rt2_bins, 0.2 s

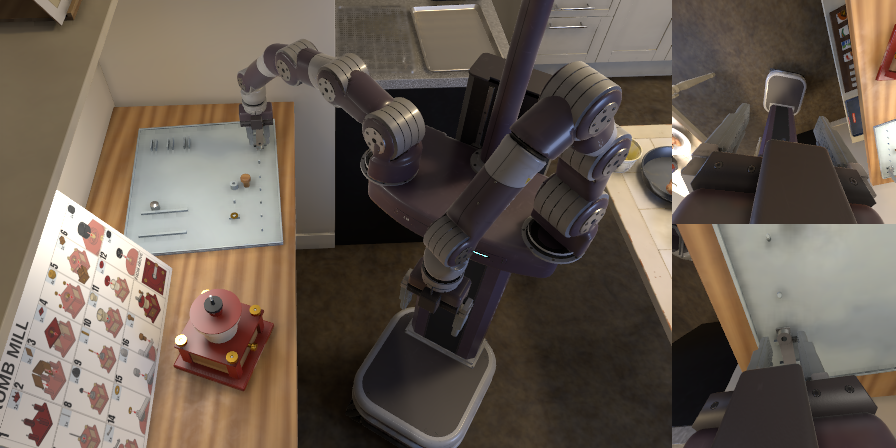R -85 -698 52, 0 -1 -100, 62 -78 1, 38. L 345 56 337, 0 0 -100, 0 -100 0, 94. Base. Camera 906 199 1292, -53 -33 -78, -53 85 0

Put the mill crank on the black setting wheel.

0 128 128 116 128 128 128 153 128 128 128 128 128 128 0 128 128 128
